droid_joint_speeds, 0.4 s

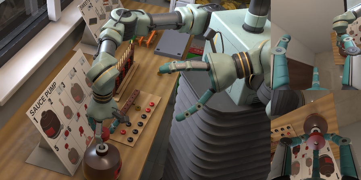R joints 95 1 -94 70 -117 106 -148, 536 61 227, 0 0 -100, 100 8 0, 46, tips 0 -30 146, 27 16 146, -27 16 146. L joints 105 69 -46 143 -132 104 -67, 414 255 556, 90 -25 -37, -29 -95 -7, 142, tips 0 82 147, 71 -41 147, -71 -41 147. Torso joints 398. Base. Camera 727 861 1079, -27 -73 -63, -95 30 6

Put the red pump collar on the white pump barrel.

[-0.11, 0.02, 0.03, 0.03, -0.10, -0.03, 0.03, 0.78, 0.000, 0.000, 0.000, 0.000, 0.000, 0.000, 0.000, 0.000, 0.000, 0.01, -0.01, 0.00, -0.01, 0.00, 0.01, -0.01, 0.00, 0.000, 0.000, 0.000, 0.000, 0.000, 0.000, 0.000, 0.000, 0.000, -0.004, 0.000, 0.000, 0.000]
